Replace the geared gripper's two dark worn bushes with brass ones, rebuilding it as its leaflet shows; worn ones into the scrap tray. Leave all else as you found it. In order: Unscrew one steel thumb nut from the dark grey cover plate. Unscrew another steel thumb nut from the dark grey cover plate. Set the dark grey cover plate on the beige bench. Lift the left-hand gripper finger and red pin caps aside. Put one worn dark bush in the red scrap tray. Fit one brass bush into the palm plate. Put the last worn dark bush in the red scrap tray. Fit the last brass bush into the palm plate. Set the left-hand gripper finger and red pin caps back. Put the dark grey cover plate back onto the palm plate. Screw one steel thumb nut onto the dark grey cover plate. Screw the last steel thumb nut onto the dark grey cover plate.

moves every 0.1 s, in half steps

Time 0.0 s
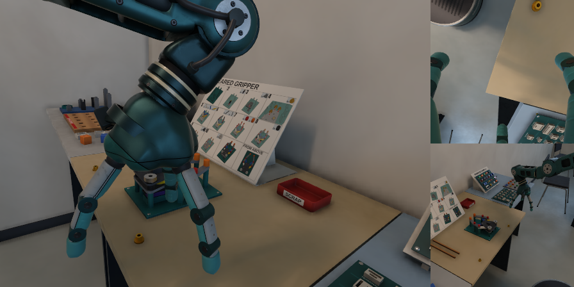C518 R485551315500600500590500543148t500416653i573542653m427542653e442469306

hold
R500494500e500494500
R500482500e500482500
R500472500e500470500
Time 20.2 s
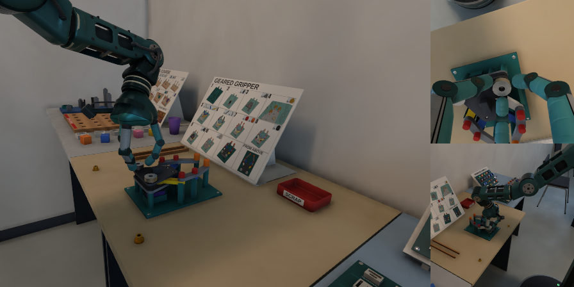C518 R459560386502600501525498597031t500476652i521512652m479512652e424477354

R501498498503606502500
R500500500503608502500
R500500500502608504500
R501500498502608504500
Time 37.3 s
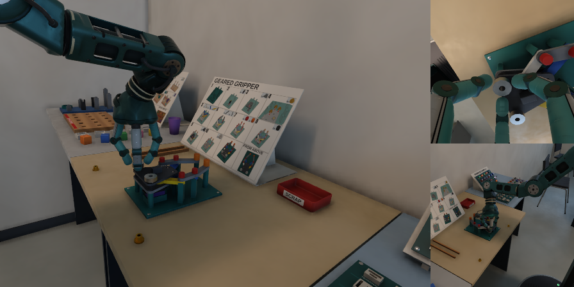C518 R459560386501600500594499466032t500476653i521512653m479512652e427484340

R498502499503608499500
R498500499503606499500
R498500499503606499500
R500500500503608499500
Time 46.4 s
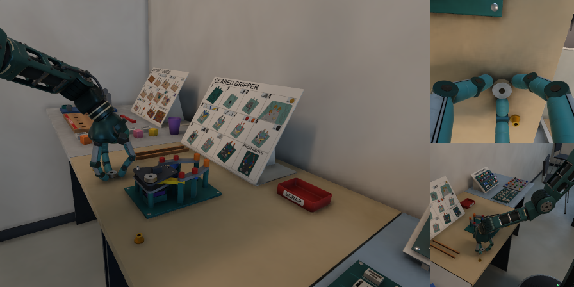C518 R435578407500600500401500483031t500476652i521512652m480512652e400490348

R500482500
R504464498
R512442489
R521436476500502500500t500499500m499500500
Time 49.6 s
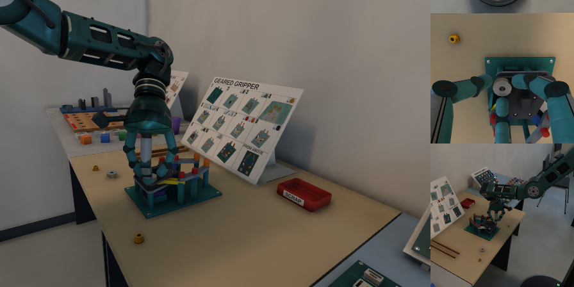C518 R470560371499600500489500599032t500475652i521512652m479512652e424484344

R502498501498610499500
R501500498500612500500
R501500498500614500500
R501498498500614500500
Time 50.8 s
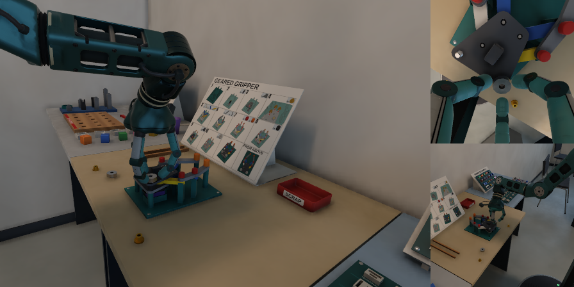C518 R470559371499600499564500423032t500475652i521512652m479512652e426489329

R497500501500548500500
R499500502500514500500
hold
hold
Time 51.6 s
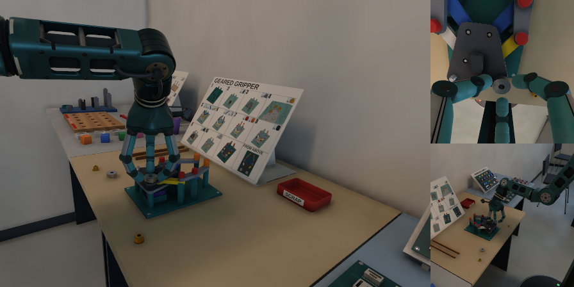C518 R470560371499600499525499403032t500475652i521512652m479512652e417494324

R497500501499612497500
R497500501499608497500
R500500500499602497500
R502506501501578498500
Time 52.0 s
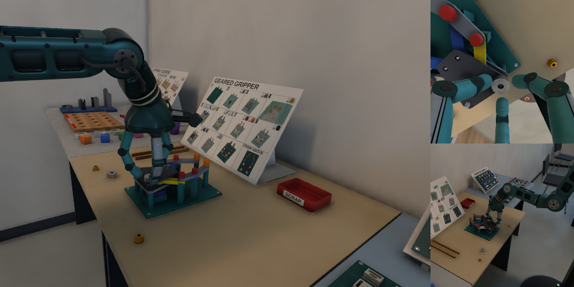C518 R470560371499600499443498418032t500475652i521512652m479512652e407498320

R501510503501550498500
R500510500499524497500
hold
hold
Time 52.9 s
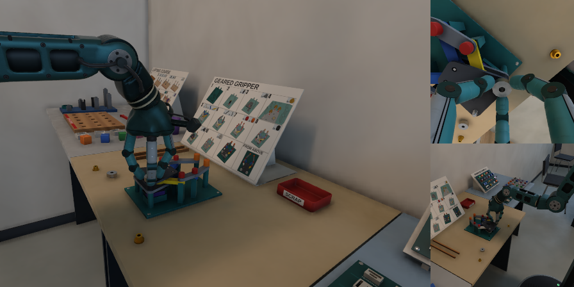C518 R470561372499600499432499427025t500479653i518510653m482510652e405498320

R500500500500496500500t500499500i501500500m504498500
R500500500500488500500t500504498i496498498m503498498
R500500500500458500500t500511496i488493494m510494494
R500500500500424500500t500513495i485492493m513493493
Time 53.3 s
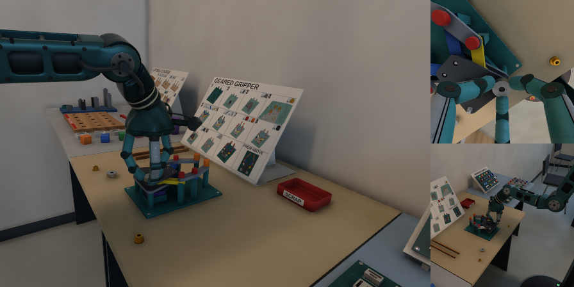C518 R470561372499600499449499414022t500480652i517510652m484509652e406498320

R500500500502404501500
R500498500502396501500i486492493m513492493
R500498500502392501500t500513495i484491492m515491492
R502500501502392501500t500514493i482490490m516491490
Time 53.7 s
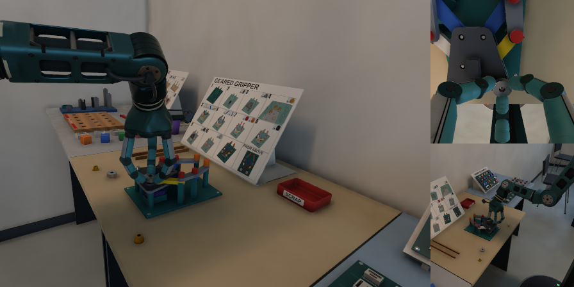C518 R470561372500600499522499402021t500481652i516509652m485509652e415495323

R502500501502394501500t500515493i481490489m517490490
R500498500502394501500
R500498500499392502500
R500498500499392502500
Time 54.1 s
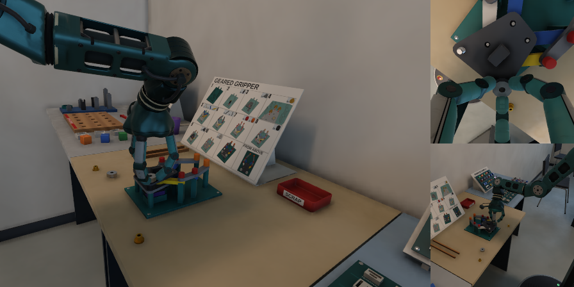C518 R470561372500600499584500446020t500481652i516509652m485509651e428488330

R500498500499394502500
R500498500501394503500
R499498502502394501500
R499498502500396500500
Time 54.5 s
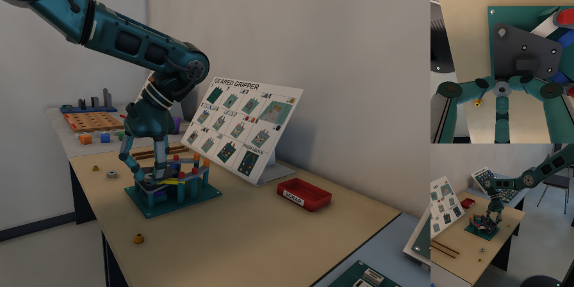C518 R470561372499600500599501511020t500481652i516509652m485509651e437477340

R499498502500428500500
R497498501499470502500
hold
Ri481491490
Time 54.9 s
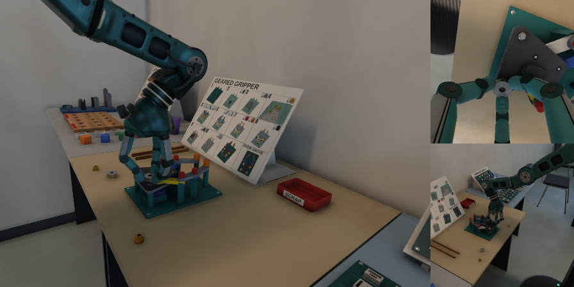C518 R470561372499600499591501542020t500481652i516509652m485509651e439473345

R498500499500500500500t500512494i484492491m515492492
R498498499t500505498i493497497m506497497
R500496500500502500500t500499500i501500500m499500500
R500494500500504500500t500499500
R500492500500506500500t500498500i501501500m499501500
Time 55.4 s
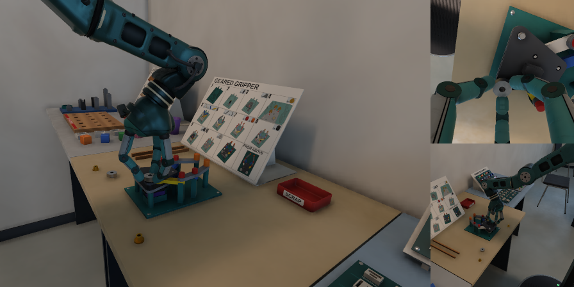C518 R470560372499600499591501541024t500479652i518510652m483510652e439473345

R498494499499536497500t500498500i501501500m499501500
R500496500499574497500i502501500m498501500
R500500500500598500500t500498500i502501500m498501500
R501500498500604500500m498501500
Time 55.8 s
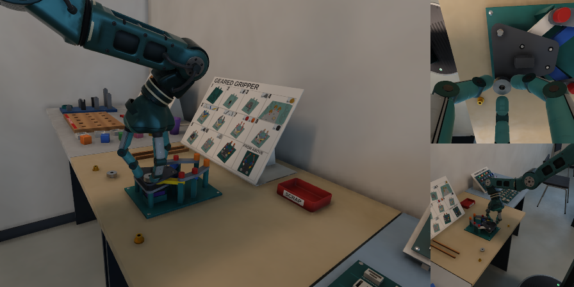C518 R470559372500600499600500497028t500477652i520511652m481511652e436479338

R501500498500604500500i501501500m498501500
R498500499501604498500t500499500
R498500499501604498500
R498500499500602500500
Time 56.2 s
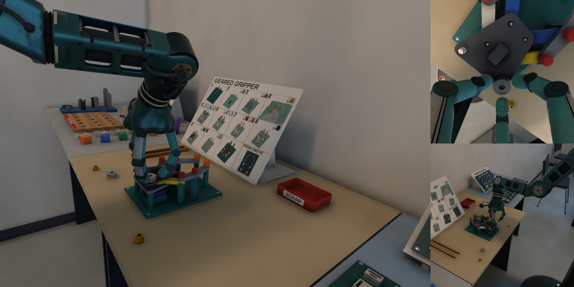C518 R470559372499600499570500429031t500476652i521512652m479512652e426489328

R500500500500602500500
R500502500498604499500
R498502499498604499500
R497500501499604497500
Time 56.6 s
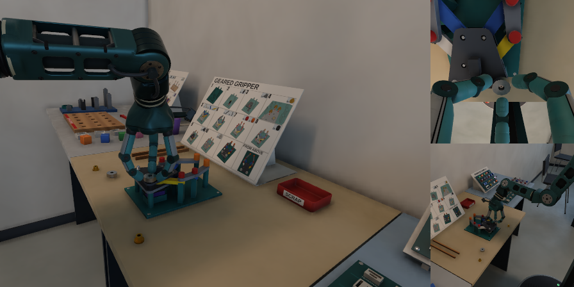C518 R470560372498600499502499400032t500476652i521512652m479512652e414495322

R497500501499602497500
R497500501499600497500
R500504500499578497500
R502508501501550498500
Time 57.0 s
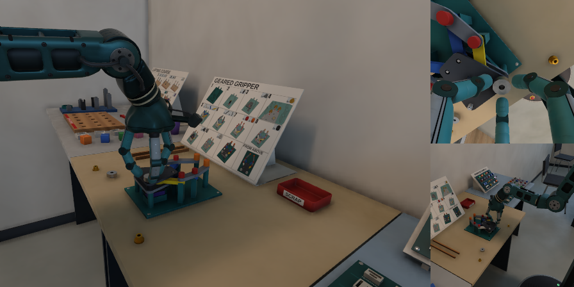C518 R470560372499600500439499421032t500476652i521512652m479512652e406498320

R500508500500524500500
hold
hold
hold
Rt500504500i496498500m503498500
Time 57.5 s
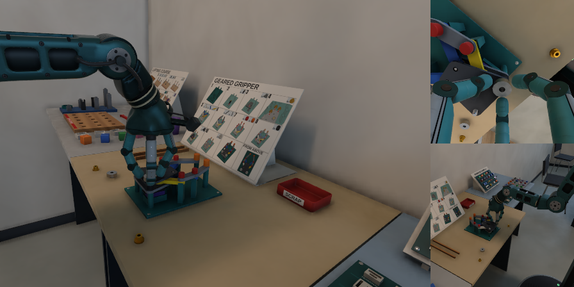C518 R470561372499600500431499428032t500476652i521512652m479512652e405498320

R500500500500498500500t500505500
R500500500500496500500t500505500i496498500m503498500
R500500500500496500500t500505500i496497500m503498500
R500500500500496500500t500501500i499500500m499500500
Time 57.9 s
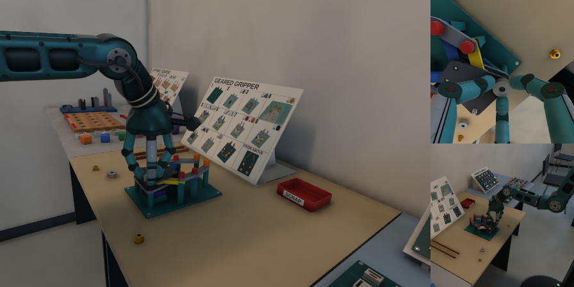C518 R470561372499600500432499427024t500480653i517510653m482510652e405498320

R498500499500488500500t500506497i492496496m507496497
R498502499499456502500t500512494i485492491m514492492
R498502499499422502500m514492493
R500500500502402501500t500512494i486492492
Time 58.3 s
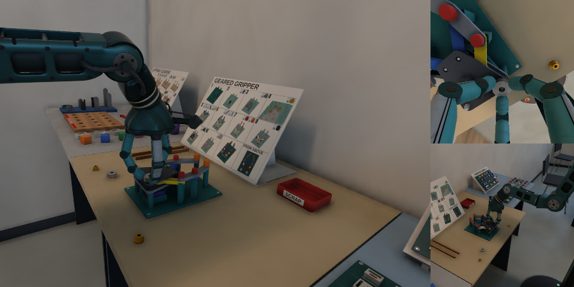C518 R470561372499600499457498410021t500481652i516509652m484509651e407497320

R500500500502394501500t500514493i484491491m515491492
R498500499502392501500t500515493i482490490m516490491
R500500500502390501500
R500500500501392503500
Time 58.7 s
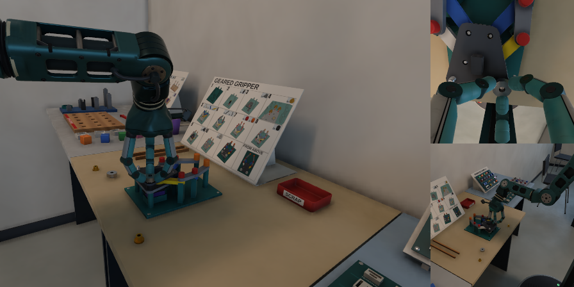C518 R470561372500600499533499406021t500481652i516509652m484509651e418493324

R500498500499392502500
R500498500500392500500
R500500500502390501500
R500500500501390503500
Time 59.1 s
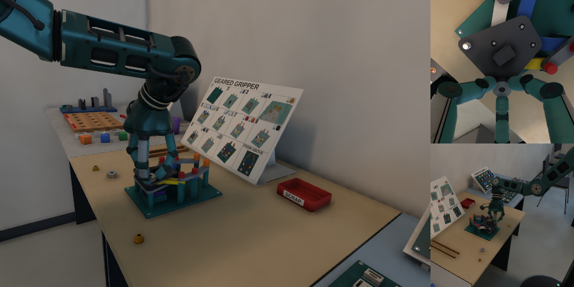C518 R470561372500600500591500458021t500481652i516509652m484509651e431485333

R500498500499392502500
R500498500499392502500
R498498499499392502500
R498498499502392501500
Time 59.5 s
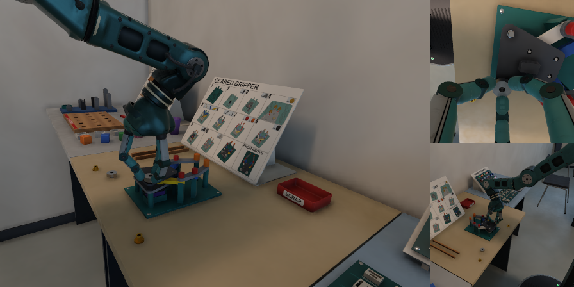C518 R470561372500600499594501535021t500481652i516509652m484509651e438475343

R498498499502392501500
R498498499500390500500
R500500500500390500500
R500500500500392500500
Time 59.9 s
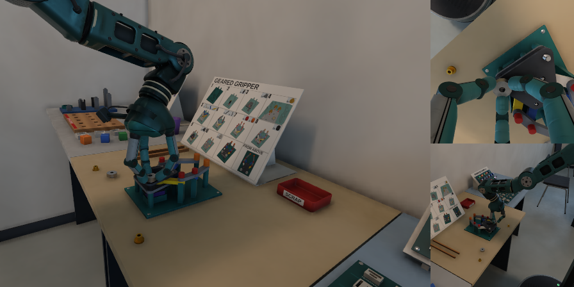C518 R470561372499600500541500591020t500481652i516509652m484509651e432477347

R500500500500392500500
R497500501500390500500
R498500499500390500500
R498500499501392498500
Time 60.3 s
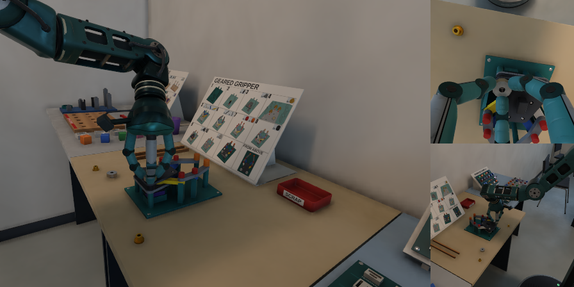C518 R470561372498600499473500596020t500481652i516509652m484509651e420487342

R498500499503392499500
R498500499502390501500
R500500500502390501500
R498500499503392499500
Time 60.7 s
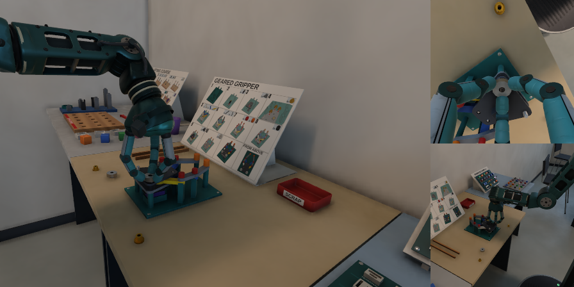C518 R470561372498600498408499539020t500481652i516509652m484509651e410494331

R498500499504392501500
R498500499504394501500
R498500499504398501500
R500500500503426499500
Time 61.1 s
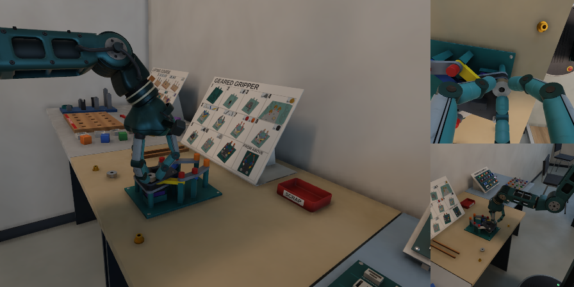C518 R470560372499600498407498464020t500481652i515509652m484509651e405498322

R500500500503466499500
hold
hold
R499500502502500501500i484489491m516490491
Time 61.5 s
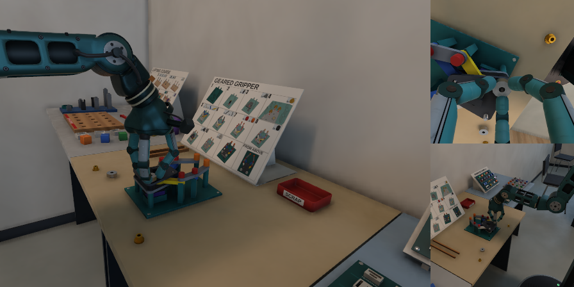C518 R470560371500600499413499450020t500481652i516509652m484509651e404498321

hold
hold
R500498500t500511495i488492493m511493494
R500496500500502500500t500503499i496498499m503498499
Rt500499500i501500500m499500500
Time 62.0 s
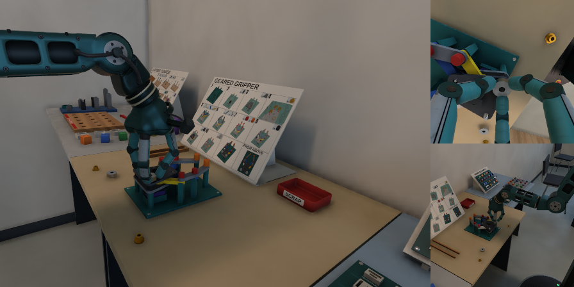C518 R470560372499600499413499451022t500481652i516509652m483510652e404498321

R498494499500508500500t500499500i501501500
R498496499500540500500t500498499i501501499m499501499
R499498502498576499500i502501500m498501500
R499500502498598499500t500498500i502501500
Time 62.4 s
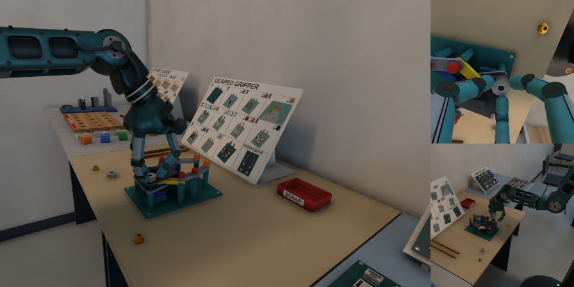C518 R470560371499600499403499477026t500478652i518510652m482511651e405498323

R501500503498606499500t500499500
R502500501498608499500t500499500i502501500
R502498501498606499500t500499500
R502500501498606499500m499501500
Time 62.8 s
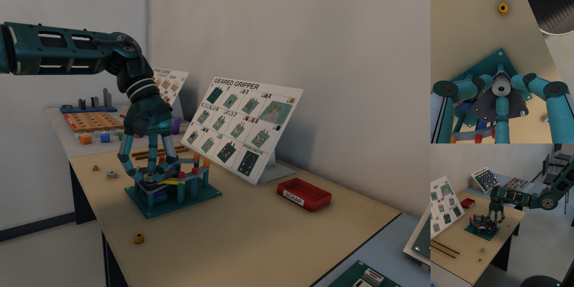C518 R470560371499600499414500552029t500477652i520511652m481511652e411494332

R502500501498608499500i501501500
R501500503498608499500
R499498502500608500500m499501500
R500498500500608500500
